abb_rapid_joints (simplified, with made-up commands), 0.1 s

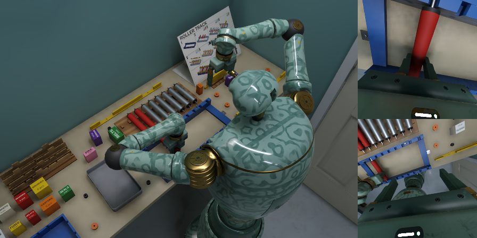R joints 131 38 -100 115 -96 109 -141, 388 -139 1164, 0 0 -100, 0 -100 0, 110. L joints 82 41 -99 129 100 -100 127, 336 142 894, 0 0 -100, 12 -99 0, 31. Torso joints 338. Base. Camera -296 609 2134, 49 -38 -79, -59 -80 1
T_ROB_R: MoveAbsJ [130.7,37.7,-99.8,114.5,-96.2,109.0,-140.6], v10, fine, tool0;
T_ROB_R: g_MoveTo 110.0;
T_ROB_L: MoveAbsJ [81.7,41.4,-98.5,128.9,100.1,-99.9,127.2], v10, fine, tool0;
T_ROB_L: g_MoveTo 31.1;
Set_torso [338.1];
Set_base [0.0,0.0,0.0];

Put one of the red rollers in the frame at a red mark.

T_ROB_L: MoveAbsJ [81.6,41.3,-98.6,128.9,100.0,-99.9,127.3], v10, fine, tool0;
T_ROB_L: g_MoveTo 46.1;
